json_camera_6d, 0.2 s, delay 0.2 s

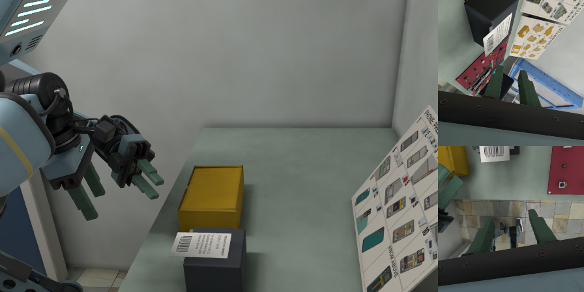R -225 99 716, 26 83 49, 7 49 -87, 58. L -134 86 832, 64 55 -54, 35 -83 -43, 26. Base. Camera 577, -6 -91 -41
{"right": {"position": [-0.225, 0.099, 0.716], "rotation": [0.962, -0.263, -0.073, 0.067, 0.489, -0.870], "gripper": 0.058}, "left": {"position": [-0.134, 0.086, 0.832], "rotation": [0.679, -0.085, 0.729, 0.353, -0.833, -0.427], "gripper": 0.026}, "base": [0.000, 0.000, 0.000]}

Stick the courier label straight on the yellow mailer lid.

{"right": {"position": [-0.225, 0.099, 0.717], "rotation": [0.962, -0.263, -0.073, 0.068, 0.489, -0.869], "gripper": 0.058}, "left": {"position": [-0.122, 0.148, 0.822], "rotation": [0.701, -0.181, 0.690, 0.194, -0.882, -0.429], "gripper": 0.026}, "base": [0.000, 0.000, 0.000]}
